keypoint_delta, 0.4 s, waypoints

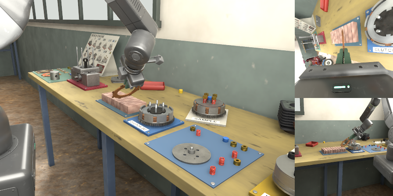R -71 225 852, -22 68 70, 39 72 -57, 2. Base. Camera 360, 0 31 95, 100 -2 0

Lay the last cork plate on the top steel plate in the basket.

R606562414482411539470413555 B500500500
